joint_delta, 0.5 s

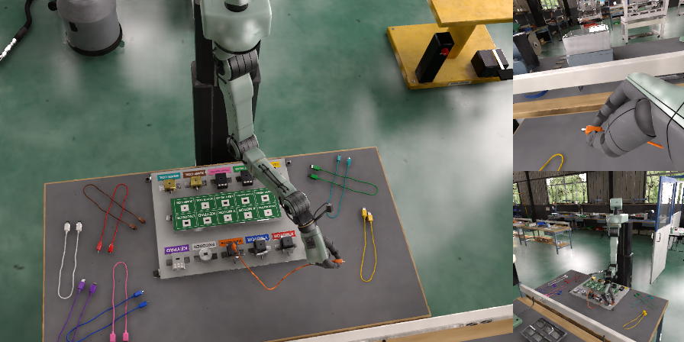R joints -26 6 104 3 -55 55, 618 318 975, 17 67 -72, 97 -25 0, 1, tips 21 42 148, 22 71 150, 8 54 76, -14 51 68. Torso joints 729. Base. Camera 1189 -189 2754, -47 13 -87, 13 99 8

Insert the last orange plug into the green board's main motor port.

R500499501500500499499t501506499i501494498m500500500r500500500 B442502452
